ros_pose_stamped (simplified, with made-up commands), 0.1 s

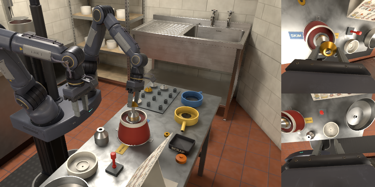R 401 -230 316, 0 0 -100, 1 -100 0, 40. L 469 62 201, 1 -34 -94, 0 -94 34, 57. Base. Camera 977 -809 839, -41 77 -50, 88 47 -1
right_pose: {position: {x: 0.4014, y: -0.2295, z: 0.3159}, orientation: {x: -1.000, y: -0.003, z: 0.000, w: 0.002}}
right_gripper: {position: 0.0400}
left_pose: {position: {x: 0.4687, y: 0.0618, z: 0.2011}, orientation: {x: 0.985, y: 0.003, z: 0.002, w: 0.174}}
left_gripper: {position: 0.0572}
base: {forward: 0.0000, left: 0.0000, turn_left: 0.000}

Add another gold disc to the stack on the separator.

right_pose: {position: {x: 0.4016, y: -0.2297, z: 0.3158}, orientation: {x: -1.000, y: -0.003, z: 0.000, w: 0.002}}
left_pose: {position: {x: 0.4693, y: 0.0611, z: 0.1838}, orientation: {x: 0.985, y: 0.002, z: 0.003, w: 0.170}}
left_gripper: {position: 0.0523}
base: {forward: -0.0002, left: 0.0002, turn_left: 0.000}
